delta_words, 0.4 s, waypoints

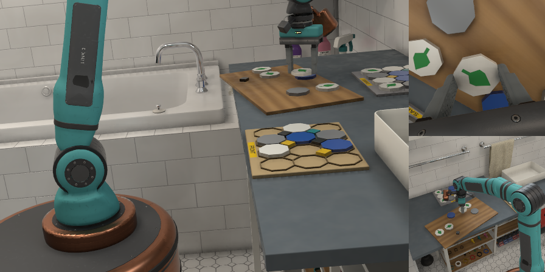R 242 358 1583, 0 100 1, -89 0 45, 57. Camera 415, -3 32 95, 100 9 0

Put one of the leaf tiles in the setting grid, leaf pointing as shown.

R left 5 up 3 near 156 tipnear 1 ccw 7 close 10
